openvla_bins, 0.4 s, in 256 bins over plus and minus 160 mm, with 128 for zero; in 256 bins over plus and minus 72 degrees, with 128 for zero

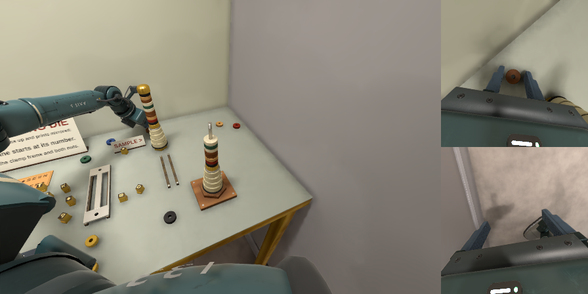R 325 895 435, -3 86 51, -83 26 -49, 110. L -296 -85 742, 25 35 90, 87 33 -37, 42. Base. Head 21 42. Camera 1275, 0 -74 -67

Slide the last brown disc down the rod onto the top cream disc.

128 128 128 128 128 128 255 128 130 130 128 128 128 54 128 128 128 128 128
